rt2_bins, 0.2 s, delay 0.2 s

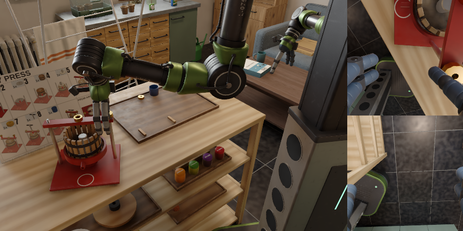R 594 -225 144, 5 2 -100, 52 -85 0, 126, tips 0 -75 146, 12 74 147, -12 74 147. L 149 576 217, -10 0 -100, 99 -5 -10, 66, tips 0 40 146, 12 -43 146, -12 -43 147. Base. Camera -570 471 718, 82 -12 -56, -15 -99 0

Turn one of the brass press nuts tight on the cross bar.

0 128 128 128 128 128 128 0 128 128 128 128 128 128 128 128 128 139 126 128 128 128 128 116 128 130 128 128 128 128 128 128 128 128 128 128
